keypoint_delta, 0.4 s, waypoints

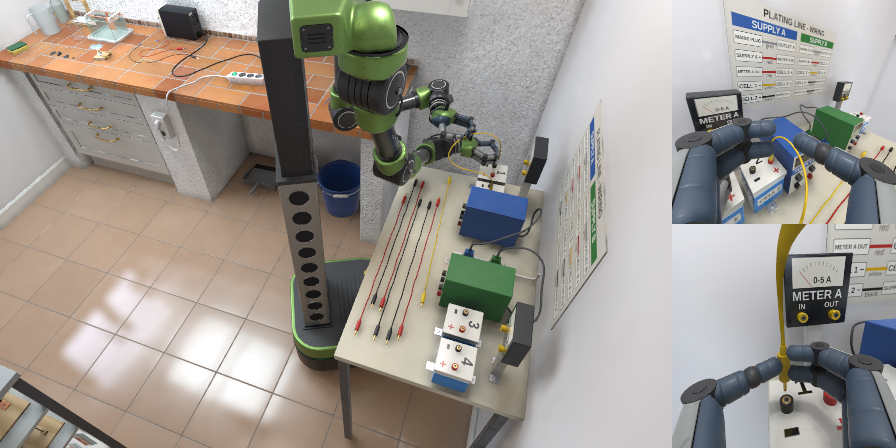R 539 1027 1187, 88 0 -47, -47 -3 -88, 4, tips 0 -10 128, 12 11 130, -12 10 130. L 388 900 1136, 53 7 -84, -85 1 -53, 17, tips 0 18 130, 12 -16 131, -12 -16 130. Base. Camera 1180, -3 76 65, 100 4 0

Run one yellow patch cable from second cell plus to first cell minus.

R498505501499501495503501503t500513492i500486491m500487491 L500500501496500497503500501t500500500i500500500m500500500 B500500500
